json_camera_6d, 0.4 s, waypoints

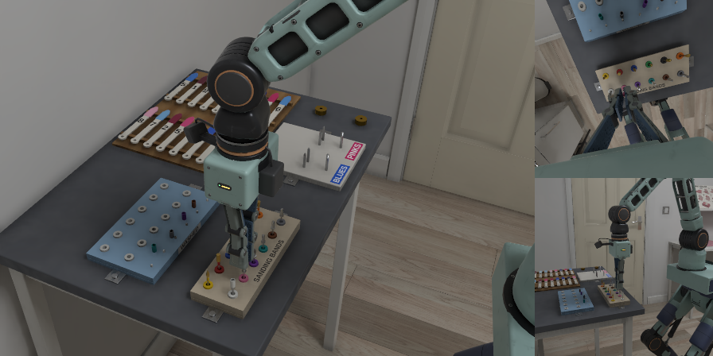R -36 104 864, -3 79 61, 42 -55 72, 6. Base. Camera 686, 2 -79 -61
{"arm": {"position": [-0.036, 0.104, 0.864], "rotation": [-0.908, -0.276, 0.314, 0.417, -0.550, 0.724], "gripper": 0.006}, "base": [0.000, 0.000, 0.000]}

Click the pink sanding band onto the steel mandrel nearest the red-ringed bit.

{"arm": {"position": [-0.036, 0.110, 0.869], "rotation": [-0.908, -0.275, 0.316, 0.418, -0.550, 0.723], "gripper": 0.000}, "base": [0.000, 0.000, 0.000]}
